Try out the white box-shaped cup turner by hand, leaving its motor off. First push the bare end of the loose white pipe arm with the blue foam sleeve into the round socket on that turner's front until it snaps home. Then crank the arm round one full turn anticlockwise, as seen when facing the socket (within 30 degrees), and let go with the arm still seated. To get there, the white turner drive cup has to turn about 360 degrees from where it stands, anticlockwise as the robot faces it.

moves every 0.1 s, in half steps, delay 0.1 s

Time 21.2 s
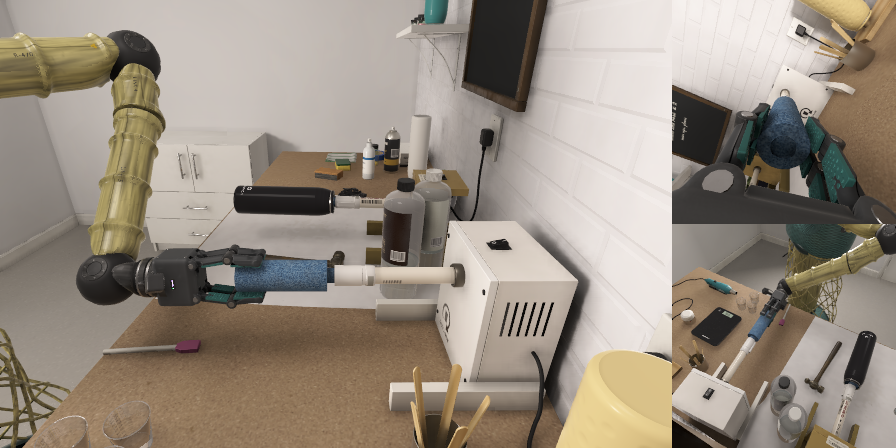C526 R466584375600500501500597476047e389508465

R498500500411500499500e500498502
R500498500411500499500e502496500
R500498500411500499500e504494499
R500498500416502498500e504492499
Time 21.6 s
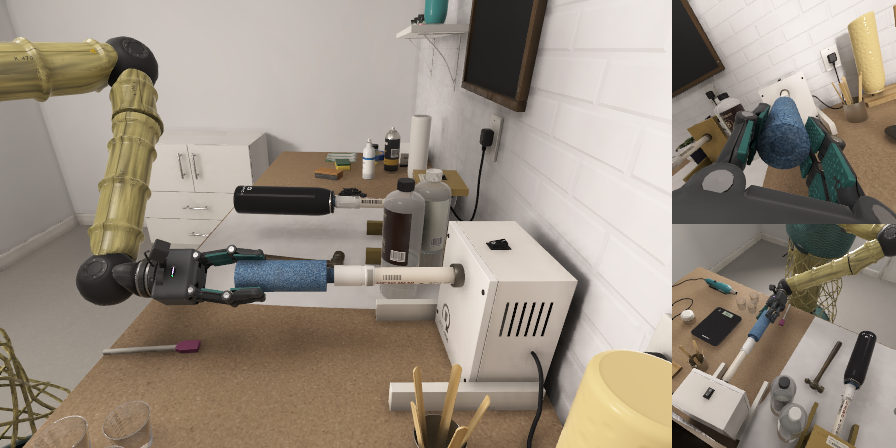C526 R466584375600500501501559419047e387509466

R500498500426502499500e513484490
R500498500446500499500e522476487
R500498500474500499500
hold
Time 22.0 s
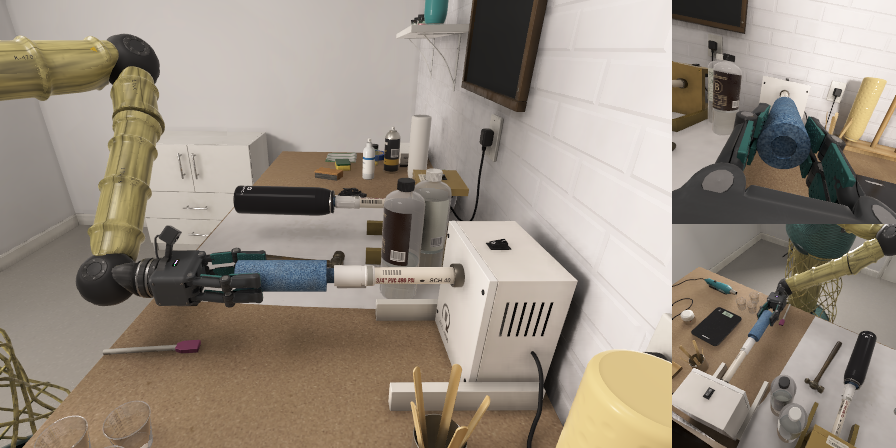C526 R466584375600500501501503400047e389507465

hold
hold
hold
hold
R500500498
